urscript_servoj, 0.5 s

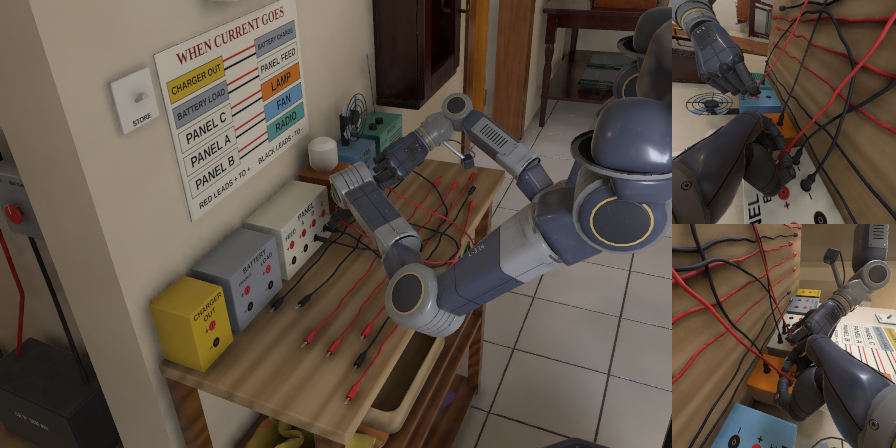R joints 11 28 10 85 48 -83 -123, 603 -213 89, 77 2 -63, -3 100 0, 2, tips 17 34 106, 19 57 108, 7 45 63, -11 43 55, -22 42 51. L joints 6 53 -55 62 55 -46 -73, 639 -76 60, 64 -5 -77, 8 100 0, 2, tips 20 -34 107, 20 -56 107, 6 -46 62, -11 -44 55, -22 -42 51. Torso joints 554. Base. Camera 61 919 757, 43 -74 -52, -88 -46 -7
servoj([0.1864, 0.4874, 0.1757, 1.4824, 0.8448, -1.4521, -2.1468]) # right
rq_move(251) # right
set_thumb([0.017, 0.034, 0.106]) # right
set_index([0.019, 0.057, 0.108]) # right
set_middle([0.007, 0.045, 0.063]) # right
set_ring([-0.011, 0.043, 0.055]) # right
set_little([-0.022, 0.042, 0.051]) # right
servoj([0.1039, 0.9168, -0.9650, 1.0789, 0.9627, -0.7981, -1.2668]) # left
rq_move(250) # left
set_thumb([0.020, -0.034, 0.107]) # left
set_index([0.020, -0.056, 0.107]) # left
set_middle([0.006, -0.046, 0.062]) # left
set_ring([-0.011, -0.044, 0.055]) # left
set_little([-0.022, -0.042, 0.051]) # left
set_torso([0.554])
set_base([0.000, 0.000, 0.0000])

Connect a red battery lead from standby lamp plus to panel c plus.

rq_move(255) # right
set_thumb([0.018, 0.045, 0.101]) # right
set_index([0.020, 0.048, 0.103]) # right
set_ring([-0.010, 0.043, 0.056]) # right
set_little([-0.022, 0.042, 0.050]) # right
servoj([0.0776, 0.9434, -0.9457, 0.9944, 1.0598, -0.7901, -1.3901]) # left
rq_move(255) # left
set_thumb([0.020, -0.044, 0.102]) # left
set_index([0.020, -0.048, 0.102]) # left
set_middle([0.006, -0.045, 0.062]) # left
set_little([-0.022, -0.042, 0.050]) # left
set_base([0.000, 0.000, 0.0003])
